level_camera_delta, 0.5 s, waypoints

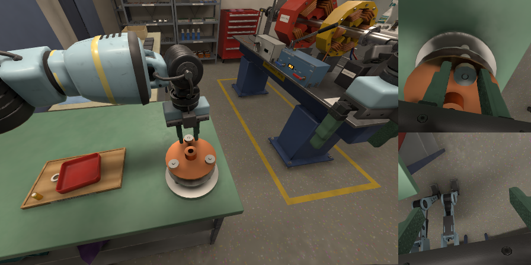R 292 217 196, 0 100 -1, 100 0 3, 110. L -32 327 309, 1 100 -1, 97 -1 26, 35. Base. Camera 449, 0 70 71, 100 0 0

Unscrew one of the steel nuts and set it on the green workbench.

R500500500 L501500500501628499500 B500500500
